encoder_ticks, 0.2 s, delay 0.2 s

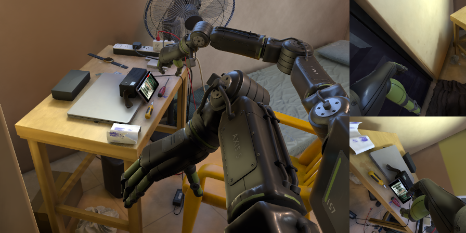R joints 54 95 -50 74 74 -52 -11, 408 -742 141, -3 -41 -91, 98 -19 5, 22, tips 15 21 125, 15 73 125, 6 43 74, -10 40 66, -21 39 60. L joints 119 16 -84 105 83 -95 88, 426 -18 275, 0 0 -100, -100 0 0, 96, tips 15 12 123, 21 -106 124, 4 -106 125, -13 -107 122, -28 -104 102. Torso joints 241. Camera 425 415 721, -3 -83 -56, -100 2 2
2662,3124,1483,2891,2894,1459,1923,22,15,21,125,15,73,125,6,43,74,-10,40,66,-21,39,60,3401,2235,1092,3239,2996,962,3044,96,15,12,123,21,-106,124,4,-106,125,-13,-107,122,-28,-104,102,241

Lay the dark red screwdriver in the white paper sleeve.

2654,2974,1491,2678,2748,1564,1886,23,15,21,124,15,73,125,6,44,74,-10,40,66,-21,39,60,3401,2236,1092,3240,2997,962,3044,96,15,12,123,21,-106,124,4,-106,125,-13,-107,122,-28,-104,102,241
